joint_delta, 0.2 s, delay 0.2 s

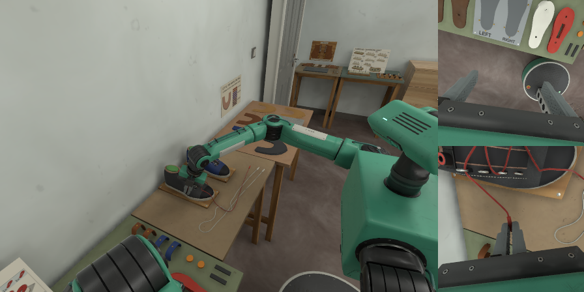R joints 96 12 -97 71 83 -73 137, 747 4 119, 33 7 -94, -92 -22 -34, 5. L joints 165 70 -139 95 113 -112 19, 456 533 367, 0 0 -100, 0 -100 0, 110. Torso joints 534. Base. Camera 314 599 817, 35 -76 -54, -91 -41 -2

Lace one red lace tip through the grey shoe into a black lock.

R476482501579549448449495 L500501500501499501500500 T502 B500500500
